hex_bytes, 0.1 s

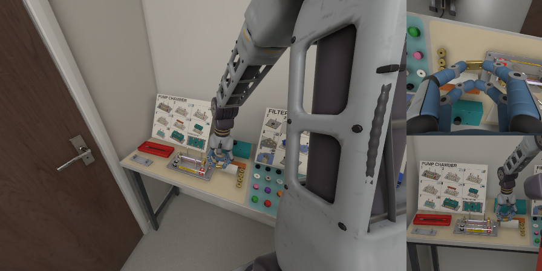R 71 424 442, 0 100 1, -98 0 19, 25, tips 19 -20 147, 18 21 147, -18 6 142, -18 -6 142. Base. Head -18 33. Camera 541, 0 54 84, 100 0 0

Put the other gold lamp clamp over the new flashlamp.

7699187ED8007FF635EB1800800800800800800800800800800800800800800800800800
